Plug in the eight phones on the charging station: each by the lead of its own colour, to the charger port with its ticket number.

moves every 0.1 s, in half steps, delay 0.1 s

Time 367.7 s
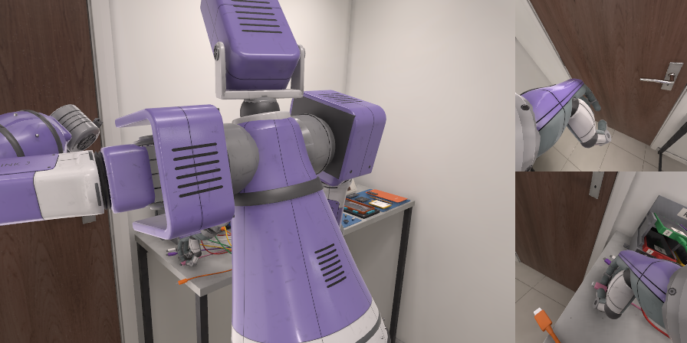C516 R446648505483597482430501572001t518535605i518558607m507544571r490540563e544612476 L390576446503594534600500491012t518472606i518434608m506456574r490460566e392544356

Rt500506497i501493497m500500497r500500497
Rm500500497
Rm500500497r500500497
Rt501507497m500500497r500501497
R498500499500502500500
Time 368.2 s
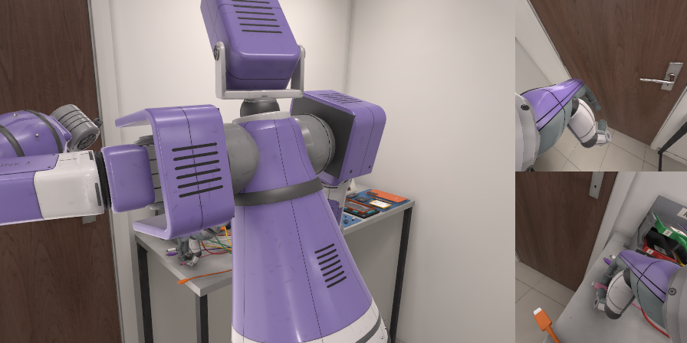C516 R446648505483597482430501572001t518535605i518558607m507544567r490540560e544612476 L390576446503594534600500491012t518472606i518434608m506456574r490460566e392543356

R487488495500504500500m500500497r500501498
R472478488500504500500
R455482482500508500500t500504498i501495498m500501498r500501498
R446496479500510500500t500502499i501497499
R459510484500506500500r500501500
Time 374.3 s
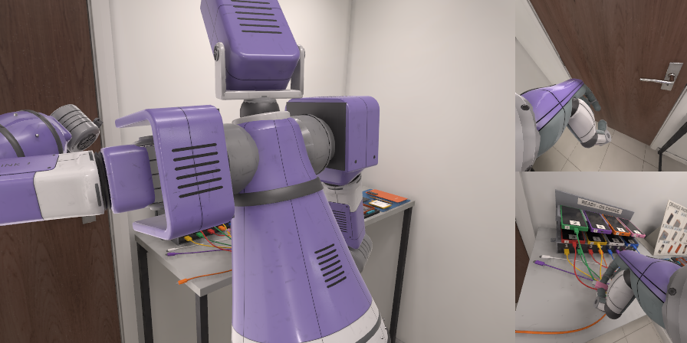C516 R483624510475597498497501600001t518535606i518557608m507545562r490543556e558614463 L390576446503594534600500491012t518472606i518434608m506456574r490460566e392544356

Rt501504499i501496498
R502500501501502498500
hold
hold
R519504511500510500500
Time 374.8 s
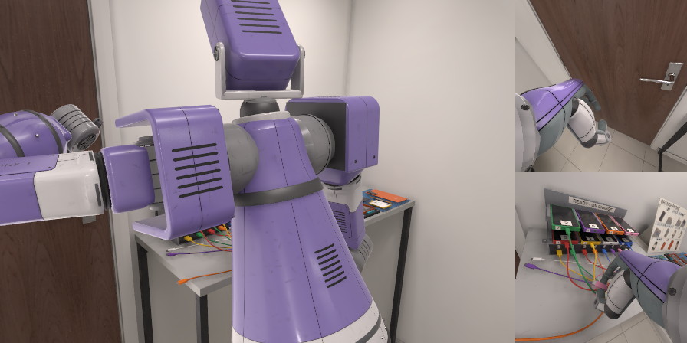C516 R484624511476597499500501600001t518534606i519557608m507545562r490543556e558614463 L390576446503594534600500491012t518472606i518434608m506456574r490460566e392544356

R543508523500520500500e524494491
R562510530500528500500e532492488
R572512536500534500500e530494481
R575514539500538500500e526496481
R574512543500538500500t501505497i501495497
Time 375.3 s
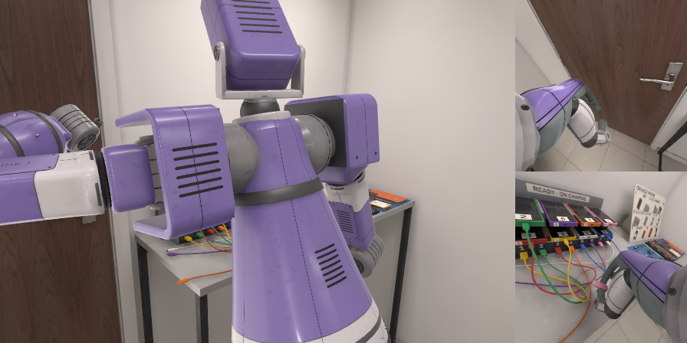C516 R503627521476597506530502595001t518534606i519557608m507545562r490543556e565613459 L390577446503594534600500491012t518472606i518434608m506456574r490460566e392544356

R569506551501538498500t501505498
R561500561501536498500
R551492579501536498500
R541484590500536500500e467496558
R530478597500534500500t501506497i501494497e462490572
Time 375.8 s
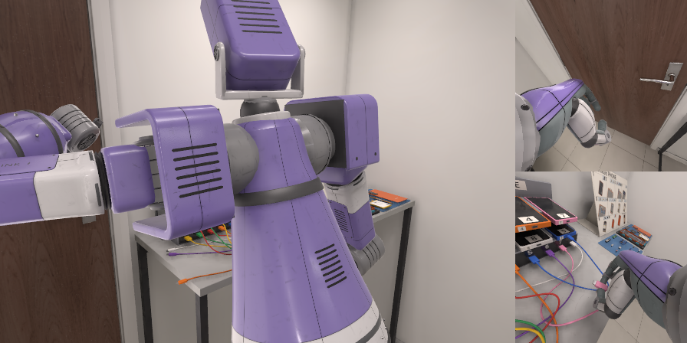C516 R517625541479597513560502580001t518534606i519557608m507545562r490543556e562613465 L390576446503594534600500491012t518472606i518434608m506456574r490460566e392544356

R521478598501530498500t501505498e457486574
R503482596501526498500t501506497e449482573
R484488590502520501500t501507497i501493496e446478570
R467492577503514499500t501508497i501492496
R458496566503510499500t501509496i501491495
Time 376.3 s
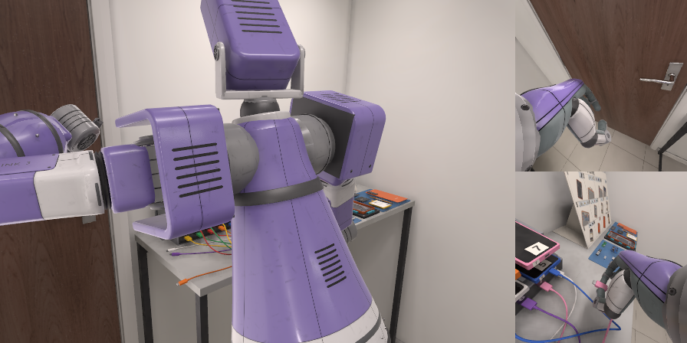C516 R516622563483597517574502567001t519535606i519557608m507545562r490543556e548608484 L390577446503594534600500491012t518472606i518434608m506456574r490460566e392544356

R450500559t501510495i502490494
R449502554500502500500
R457502544500502500500
R470500532502502501500
R484500516502502501500
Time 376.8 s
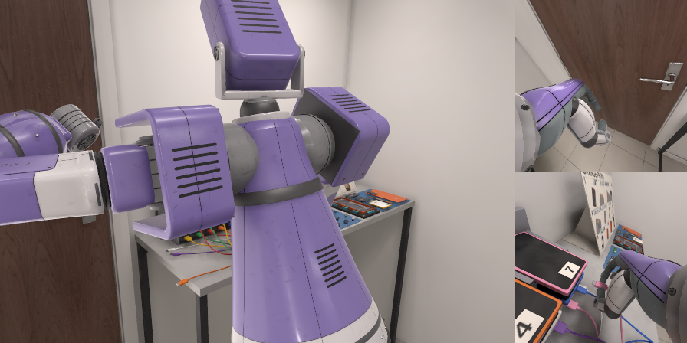C516 R504622577484597518577501564000t519535606i521556608m507545562r490543556e535601494 L390576446503594534600500491012t518472606i518434608m506456574r490460566e392544356

Rt501508497i500491495
Rt501504499i499494497
Rt501503499i499495497
hold
hold
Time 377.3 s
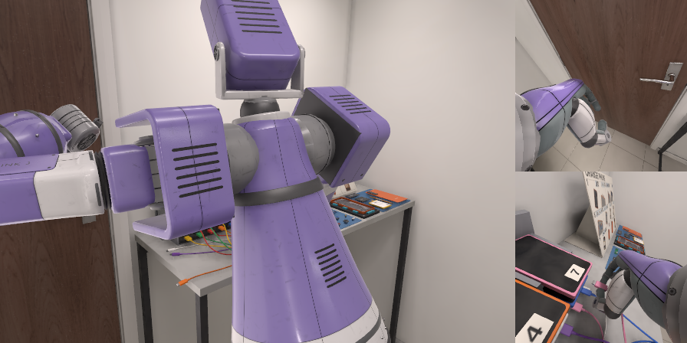C516 R504622577483597518577501564002t519534606i519556608m507545562r490543556e534601494 L390576446503594534600500491012t518472606i518434608m506456574r490460566e392544356

R492500510497498497500t500505498
R486498516494498494500
R486498516495500496500
R490500509498504499500
R495500507500506500500
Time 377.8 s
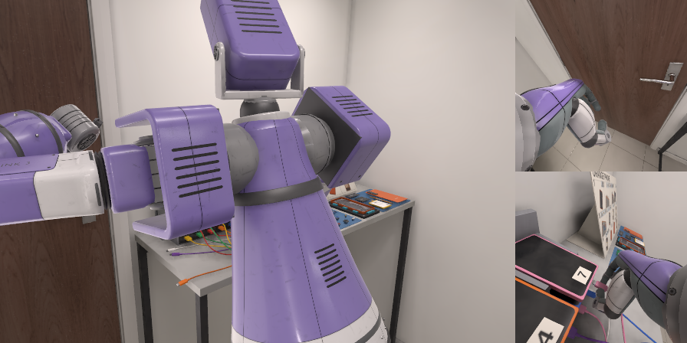C516 R501622580486598515577501564002t519534606i519556608m507545562r490543556e530598498 L390577446503594534600500491012t518472606i518434608m506456574r490460566e392544356

R495498507500506500500
R496500505500504500500
R497500503t502506498
Rt502507497i501494497
Rt502508496i501493496
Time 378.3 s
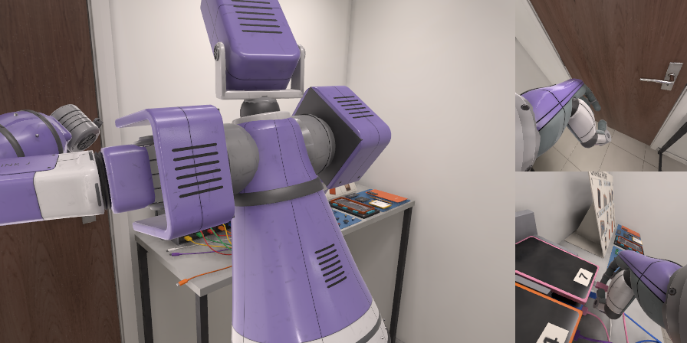C516 R501622581487598515579501561001t518534606i519556608m507545562r490543556e529597498 L390576446503594534600500491012t518472606i518434608m506456574r490460566e392544356

Rt502509496i501492496
Rt502512495i502489494m500500501
R495500502500502500500t503517491i503484490
R493498502500504500500t504518490i504484489
R492498504500506500500t504518490i504483489
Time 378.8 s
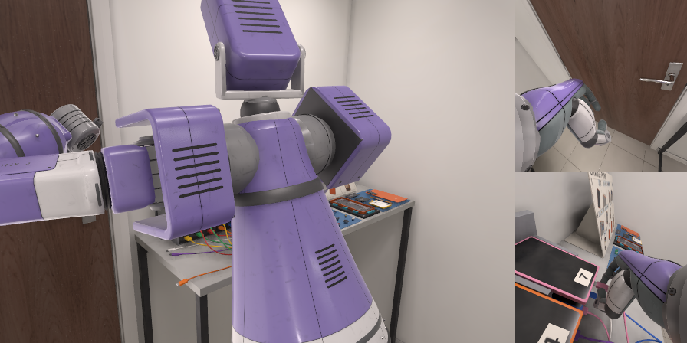C516 R501622581487598515580501559000t518536605i519556608m507545563r490543556e528597498 L390576446503594534600500491012t518472606i518434608m506456574r490460566e392544356

R491500507500506500500m500500499
R490500509500508500500
R490500509500508500500
R488498511500506500500
R488498511500504500500
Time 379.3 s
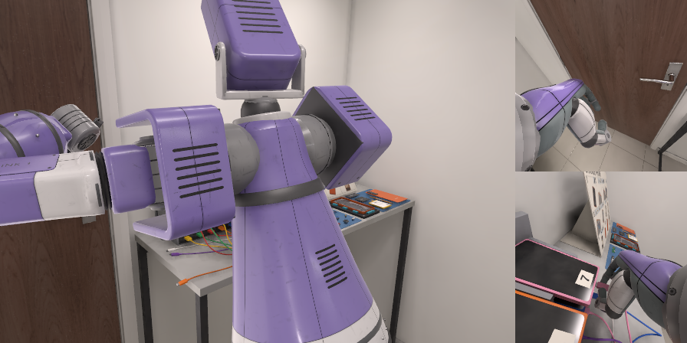C516 R500622581488598516584501554000t516536605i519556608m507545562r490543556e525595500 L390576446503594534600500491012t518472606i518434608m506456574r490460566e392544356

hold
hold
hold
hold
R487500506500500500500t507516492
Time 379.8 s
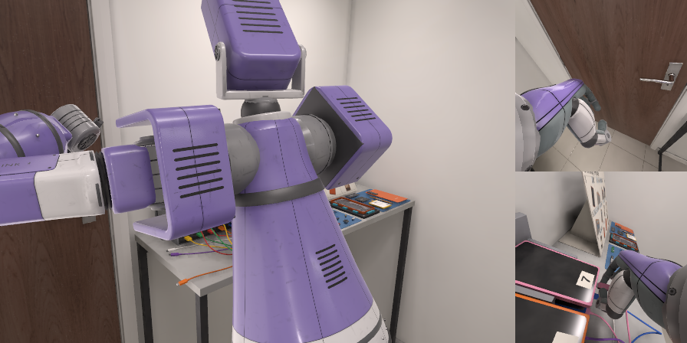C516 R500622582489598516585501553000t515537605i519556608m507545562r490543556e525595500 L390576446503594534600500491012t518472606i518434608m506456574r490460566e392544356

R485500506
R489500502499496502500t507515493i503484490
R493498502499492502500
R497498501500490500500
R497500501500490500500
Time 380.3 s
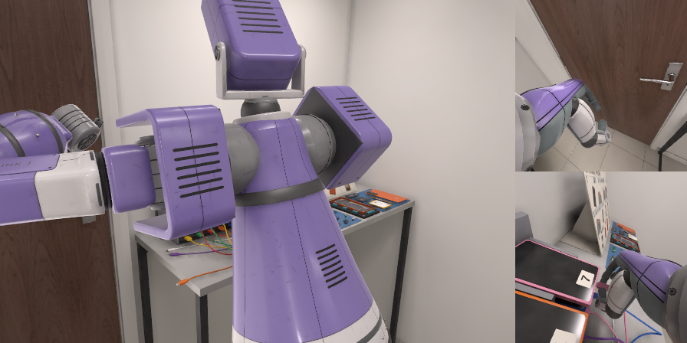C516 R500622581488598516583501556000t516536606i519557608m507545562r490543556e526596499 L390576446503594534600500491012t518472606i518434608m506456574r490460566e392544356

R497500501500494500500
Rt506514493
hold
hold
R499500502
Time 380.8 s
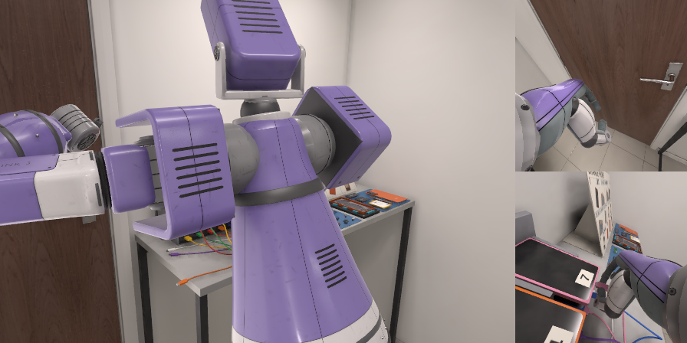C516 R500622581487598516581501558000t518536606i520556608m507545562r490543556e527596499 L390576446503594534600500491012t518472606i518434608m506456574r490460566e392544356

hold
hold
R497500501
Rt503509496i501490495
Rt500502499i500498499
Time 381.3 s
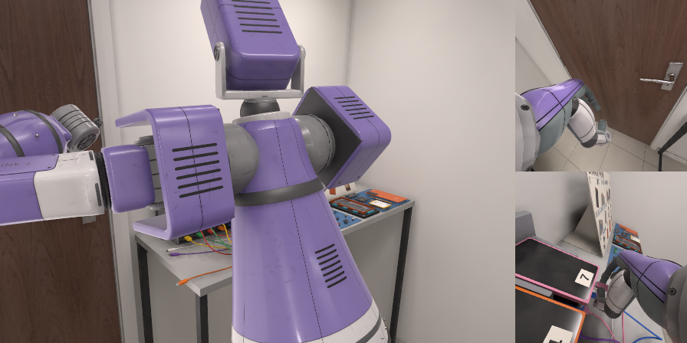C516 R501622581487598516581501558000t518535606i519556608m507545562r490543556e527596499 L390576446503594534600500491012t518472606i518434608m506456574r490460566e392544356

Rt500499500i500501500
Rt500499500i500501500
Rt501498500i500502499
Rt501497500i500502499
Rt500496501i500503499
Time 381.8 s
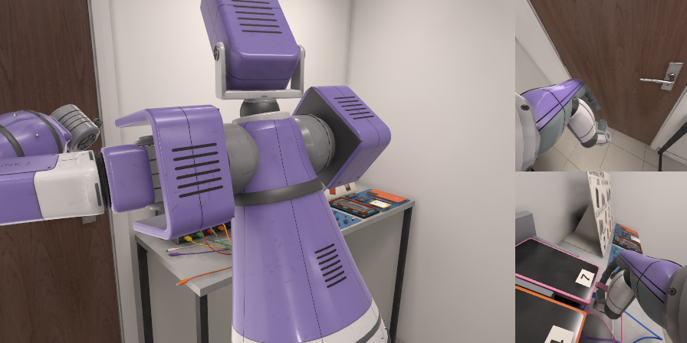C516 R500622581487598516581501558006t518532606i519560608m507545562r490543556e527596499 L390576446503594534600500491012t518472606i518434608m506456574r490460566e392544356

Rt500498500i500503500m500500501r500499501
R501500498502500501500t499500499i499503500m500499506r500498505
R503498497505498504500t500501499i499501500m499500507r500499505
R506498494506496506500m499500506r500499505
R512498489506496506500t500501500m500500506r500499505
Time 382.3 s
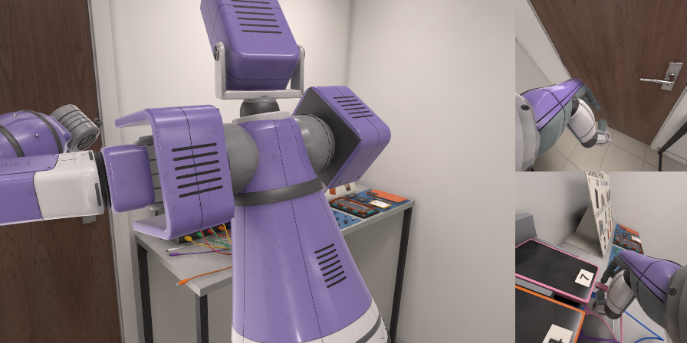C516 R501622581484597518580502559007t518531606i518563608m506544569r490542561e529598497 L390577446503594534600500491012t518472606i518434608m506456574r490460566e392544356

R514500484507496505500r500499504
R514498484507496505500m500500502r500499503
R510498489m500500502
hold
R503500499
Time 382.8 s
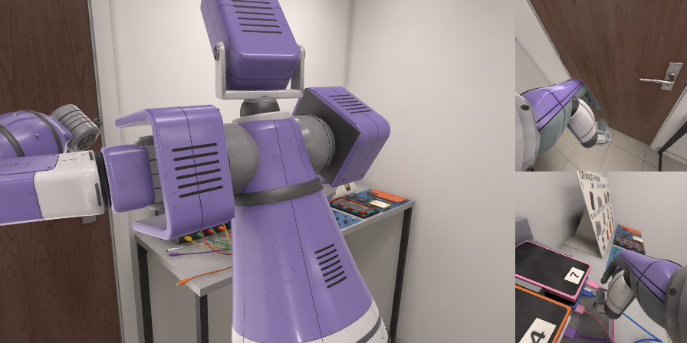C516 R504621578481596522579502562006t518532606i518562608m506544574r490540566e534602493 L390576446503594534600500491012t518472606i518434608m506456574r490460566e392544356

hold
hold
R500502500500502500500t500504500i500496500
R500504500500504500500i500495500
R499504502500504500500i500495500
R499504502500504500500t500502500i501495500
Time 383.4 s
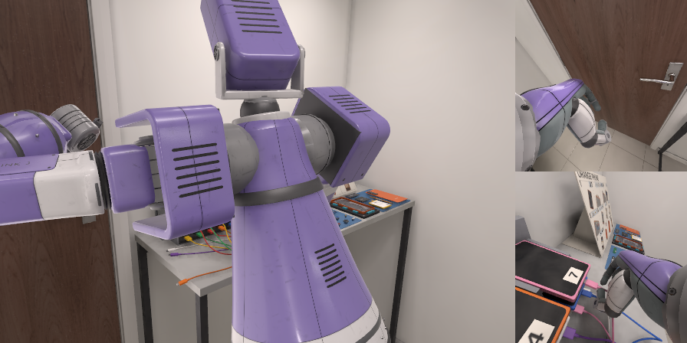C516 R504622578481596522580502559000t518535606i518558608m507544574r490540566e533602493 L390576446503594534600500491012t518472606i518434608m506456574r490460566e392544356

R497502501500506500500i501495500
R497500501500508500500t500502500i501495500
R497500503500508500500t500503500i500495499
R496498505500506500500t500503500i500495499
R494496506500506500500t500504500
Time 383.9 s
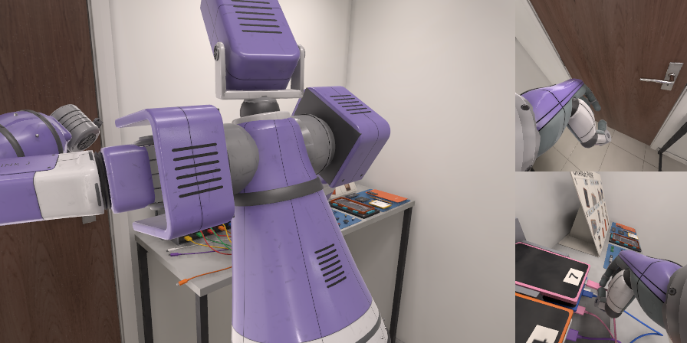C516 R504622578483596523584502555000t517537607i519552608m507544574r490540566e531601494 L390576446503594534600500491012t518472606i518434608m506456574r490460566e392544356

R493496508502506501500t501505500i501495499
R490498509502506501500
R488500511500504500500t502505500i501495498
R485500512500502500500t503506499
R483500511500502500500t503506499
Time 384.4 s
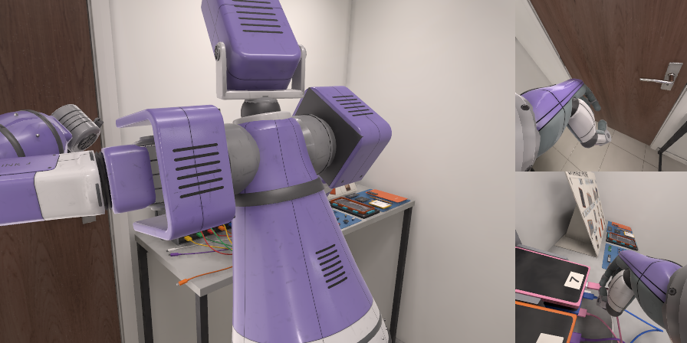C516 R503622579484596525587502550000t514541608i519552610m507544574r490540566e528600495 L390576446503594534600500491012t518472606i518434608m506456574r490460566e392544356

Rt503506499
Rt504503498i501497497
Rt504506496i502493495m500500498r500500499
Rt504509494i502489493m500500497r500500497
Rt505510494i502488493m500500497
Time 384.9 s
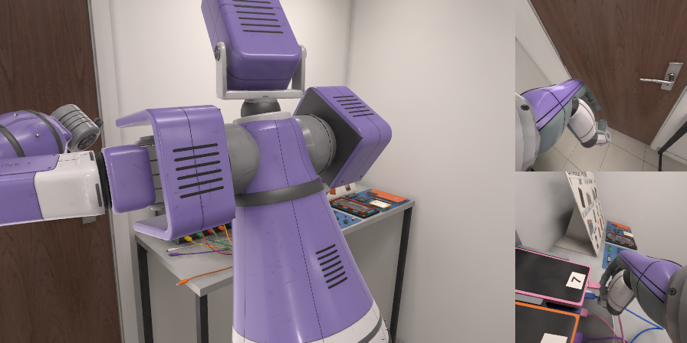C516 R503622579485596525587501549000t515544606i520553608m507544573r490540564e528600495 L390576446503594534600500491012t518472606i518434608m506456574r490460566e392544356

Rt504509495m500500497r500500497
Rm500500497r500500497
Rm500500497
R487500508m500500497r500500497
R485500507m500500497r500501497
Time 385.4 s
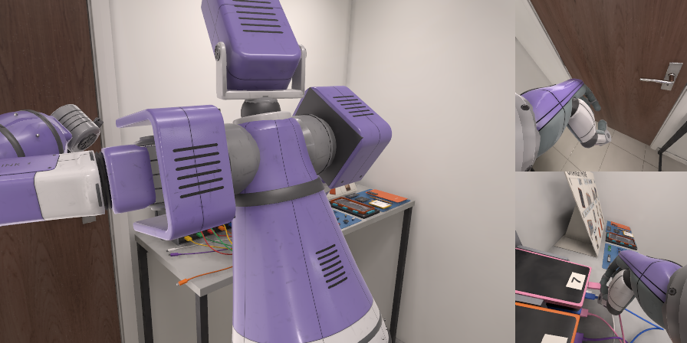C516 R503622579484596525587501549000t514544606i519552608m507544568r490540559e528600495 L390576446503594534600500491012t518472606i518434608m506456574r490460566e392544356

R483500505m500500497
R483500505m500500497r500501498
Rm500500497r500501498
Rm500501498
Rm500501498r500501499
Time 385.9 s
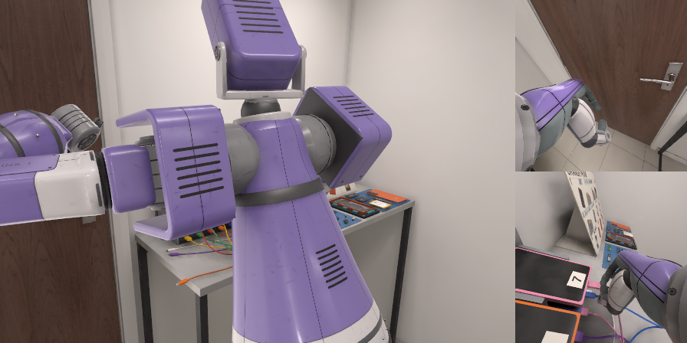C516 R502622579485596525587501549000t515544606i519552608m507545563r490542556e527600495 L390576446503594534600500491012t518472606i518434608m506456574r490460566e392544356

Rr500501499
R487500508500496500500t504508495r500501500
R490500503500492500500t504503497i502494496m500499503r500500502
R496500499500486500500t503493500i500504499m500498507r500498506
R499500497500484500500t502487501i498511500m499501508r500499507
R501498498500484500500t501486502i498512500m499501507r500499506
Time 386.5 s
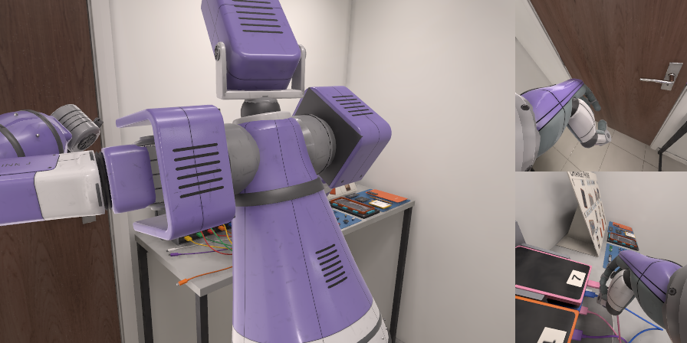C516 R502621578483596524584502554000t517541605i520555607m507543567r490541560e530601494 L390576446503594534600500491012t518472606i518434608m506456574r490460566e392544356

R504498499500488500500t502487502i498510500m500500506r500499505
R506500500t500495500i499504500m500500502
R504500499500498500500t500500499i500500501m500499501
Rt500502500m500499501
Ri500498500
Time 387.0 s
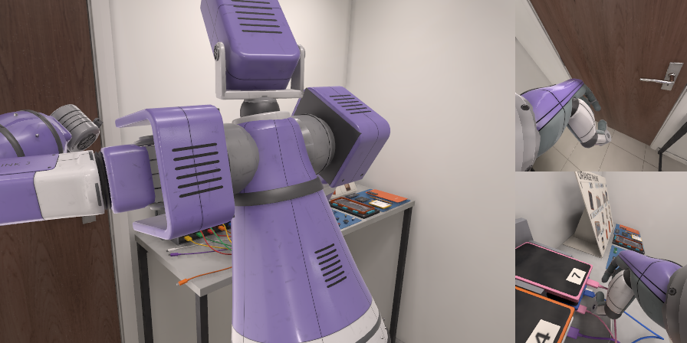C516 R503621578481595523580502560011t518529606i518565608m506544573r490540566e532602493 L390576446503594534600500491012t518472606i518434608m506456574r490460566e392544356

hold
R501496498
R505478491498498499500
R508462477498492499500
R502462452500480500500
R490476431498470499500e539522473
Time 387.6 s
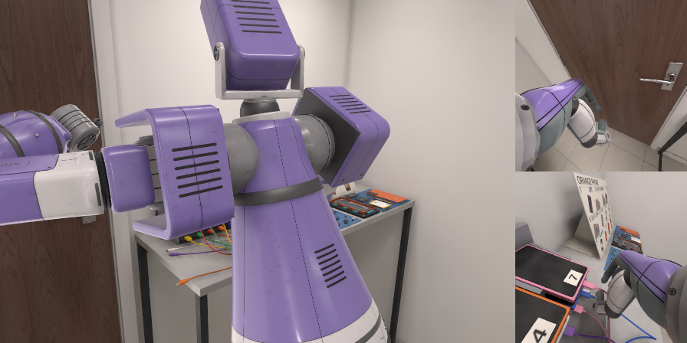C516 R503615572480596521575502566009t518530607i518564608m506543574r490540566e535603492 L390576446503594534600500491012t518472606i518434608m506456574r490460566e392544356

R468488421499464497500
R445498420499464497500
R428506426498466499500
R417510429498468499500
R413512432498470499500e479510480
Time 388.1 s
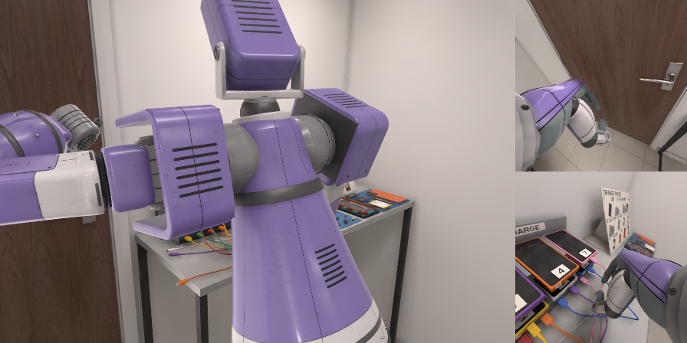C516 R488615552476596513551501586009t518530607i518564608m506543574r490540566e537609483 L390577446503594534600500491012t518472606i518434608m506456574r490460566e392544356

R415512433498470499500
R417510433498470499500
R415512433499470497500
R415510435501470498500e472502490
R417512435498470499500e481494506
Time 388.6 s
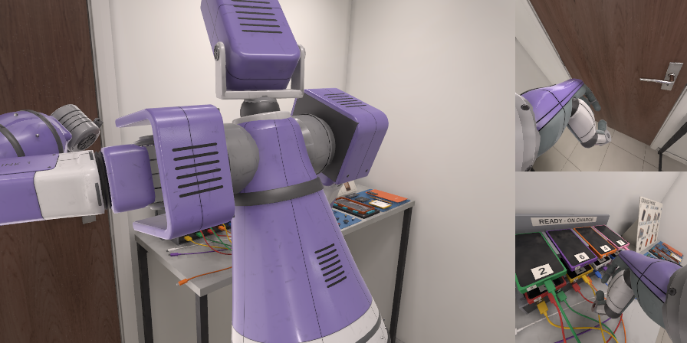C516 R467617535475597506528501596009t518530607i518564608m506543574r490540566e529610479 L390576446503594534600500491012t518472606i518434608m506456574r490460566e392544356

R419518436498470499500e482494509
R419526440498470499500e485492514
R432546453498474499500e492496504
R446566466500476500500e499504491
R462580481499480502500e508510484
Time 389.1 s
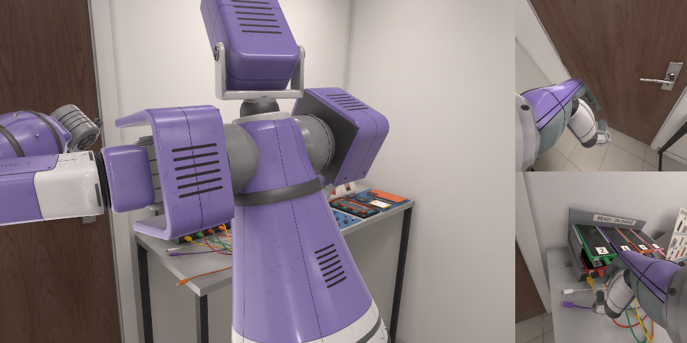C516 R446626520476597499502501600009t518530607i518564608m506543574r490540566e526609480 L390576446503594534600500491012t518472606i518434608m506456574r490460566e392543356

R477580492497486501500e511510487
R484566499499490502500
R489548501500494500500
R496524499500496500500
hold
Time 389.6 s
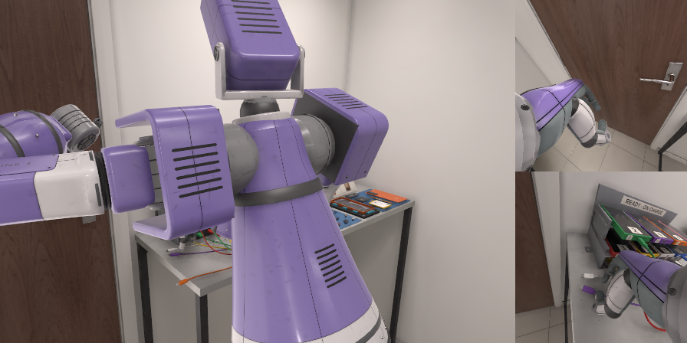C516 R440643518476597496491502600009t518530607i518564608m506543574r490540566e527611478 L390576446503594534600500491012t518472606i518434608m506456574r490460566e392544356

R502502501
hold
hold
hold
R495508502500494500500
R488518504500490500500
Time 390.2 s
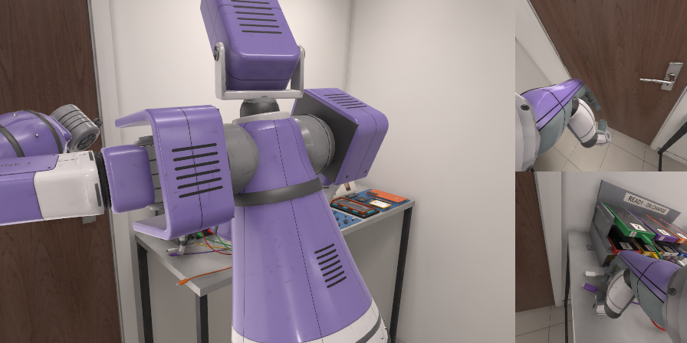C516 R440644518476597496489502599009t518530607i518564608m506543574r490540566e527611478 L390576446503594534600500491012t518472606i518434608m506456574r490460566e392544356

R482520502500490500500
R479518499
R486514497e492496506
R492508499e499494510
Re501496509
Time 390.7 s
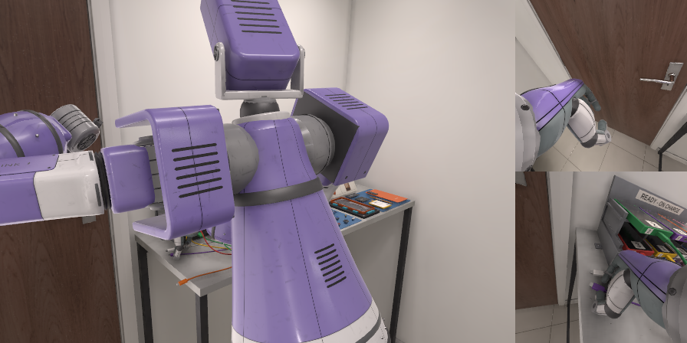C516 R436648518477597495484502599009t518530607i518564608m506543574r490540566e525610479 L390576446503594534600500491012t518472606i518434608m506456574r490460566e392544356

hold
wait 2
Rt499502500i500498500
Rt500504500i501495500
hold
Rt500503500i501495500
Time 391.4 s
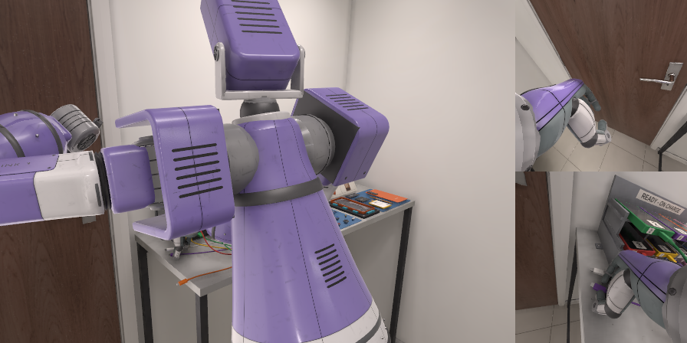C516 R436648518476597495484502599004t518533607i518560608m506543574r490540566e525610480 L390576446503594534600500491012t518472606i518434608m506456574r490460566e392544356

Rt500502500i500495500
Rt500502500i500495500
Rt500499499i500499499
Rt500502498i501497498m500500498r500500498
Rt500506496i501494496m500500497r500500497
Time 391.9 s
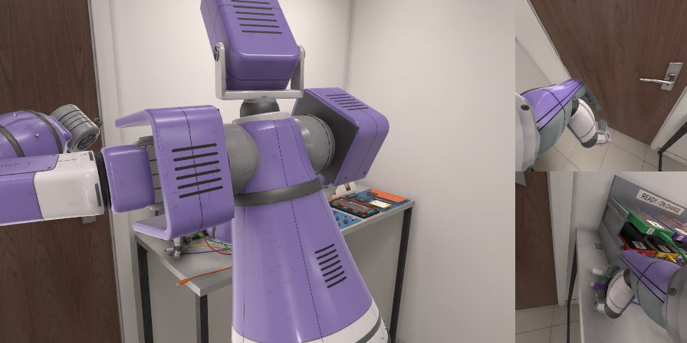C516 R436648518476597495484502599002t518533606i518557608m506543574r490540566e525610480 L390576446503594534600500491012t518472606i518434608m506456574r490460566e392544356

Rm500500497r500500497
Rt500507497i501492496m500500497r500500497
R500502500m500500497r500500497
Rt500506498i501493497m500500497r500500497
Rm500500497r500501497
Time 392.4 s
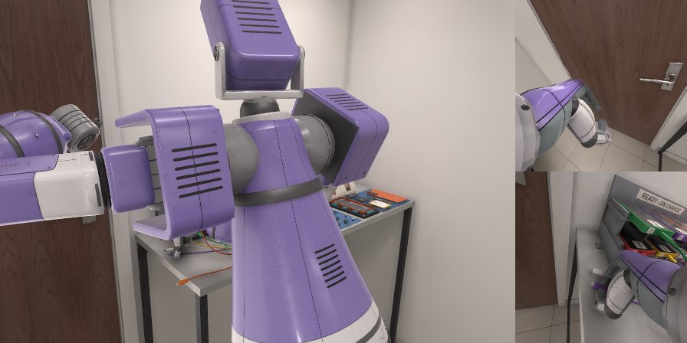C516 R436648518476597495484502599001t518534606i518557607m506543569r490540561e525610480 L390576446503594534600500491012t518472606i518434608m506456574r490460566e392544356

Rt501507497i502492496m500500497r500501497
R499500497500498500500m500500497
R499490489500492500500m500500497r500501498
R500480481500486500500t500506497i500494497
R503482473500476500500t500503499i500496498m500501498r500501499
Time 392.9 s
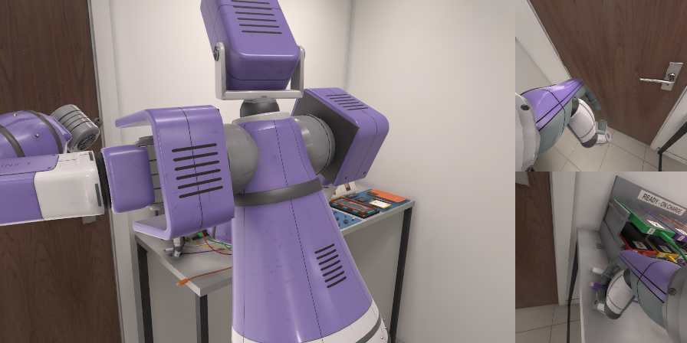C516 R436646516477597493479502598001t518534606i519557608m506543564r490542557e527610480 L390577446503594534600500491012t518472606i518434608m506456574r490460566e392544356

R503492467500470500500t500502499i500497498r500501500
R503498467500468500500m500501500
R501498466499466502500m500500501r500500501
R501500466499466502500
R503500467498468499500
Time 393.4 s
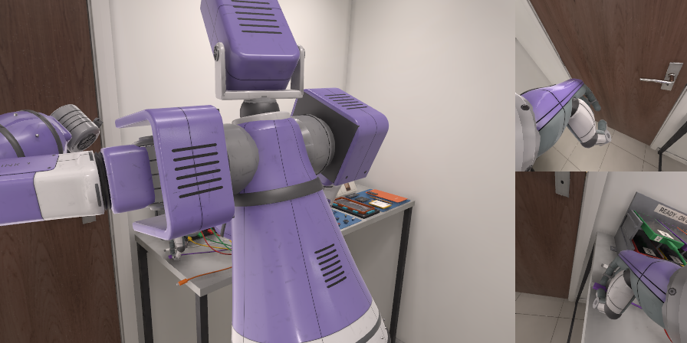C516 R437645506479597487451501587002t518534606i519557608m506544564r490542557e534609483 L390576446503594534600500491012t518472606i518434608m506456574r490460566e392544356

R502502469498470499500
R498504474500474500500
R496514480500482500500
R494518487500492500500
R494514492
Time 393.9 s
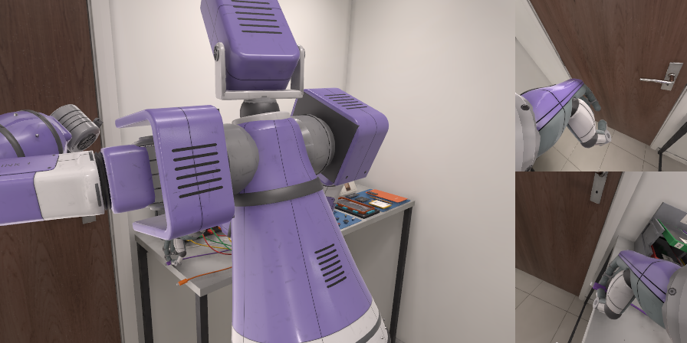C516 R436647500483597483435501576002t518534606i519557608m506544564r490542557e536609484 L390576446503594534600500491012t518472606i518434608m506456574r490460566e392544356

hold
hold
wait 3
Rt500501499i500498499
Rt499500500i500499500
Rt500499500i500501500
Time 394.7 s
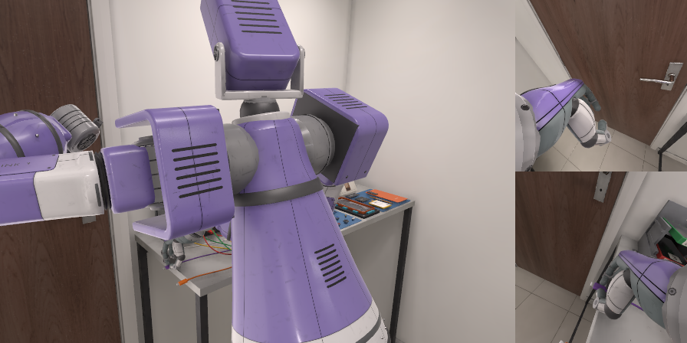C516 R436648499483597483435501576002t518534606i518557608m506544564r490542557e536609483 L390576446503594534600500491012t518472606i518434608m506456574r490460566e392544356

Rt500498500i500502500
Rt500497500i500503499
Rt500497500i500503500
Rt500499500i499504500m500500503r500499502
Rm500500506r500499505
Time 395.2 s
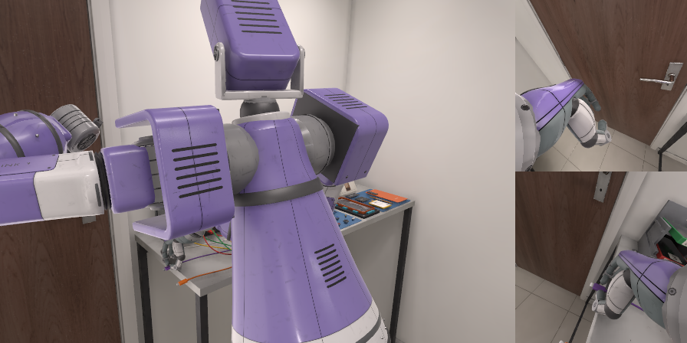C516 R436648499483597483435501576007t518530606i518561608m506544565r490542558e536609483 L390576446503594534600500491012t518472606i518434608m506456574r490460566e392544356

R500504500m500500506r500499505e502496507
R502510501m500500506r500499505e502496505
R502510501m500500502r500499504
R500504500m500500502
Rm500500502
